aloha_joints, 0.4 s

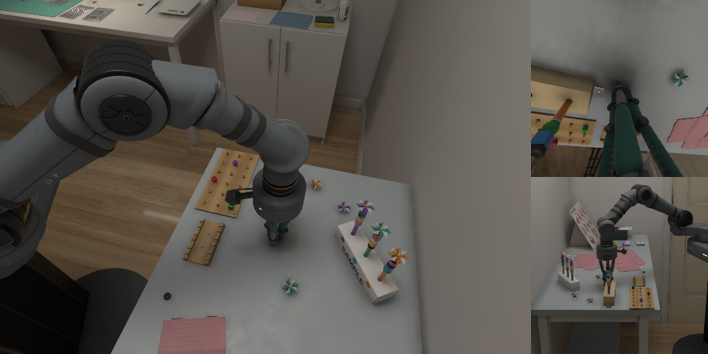R joints 35 -41 51 81 -15 56 -45, 624 -46 16, -1 0 -100, 58 -81 -1, 14. Torso joints 693. Base. Camera 536 -385 647, 12 63 -77, 99 -17 1
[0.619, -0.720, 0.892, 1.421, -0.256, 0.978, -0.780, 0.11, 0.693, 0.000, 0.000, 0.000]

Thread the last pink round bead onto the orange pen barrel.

[0.585, -0.688, 0.795, 1.399, -0.300, 1.121, -0.822, 0.00, 0.693, 0.000, 0.000, 0.000]
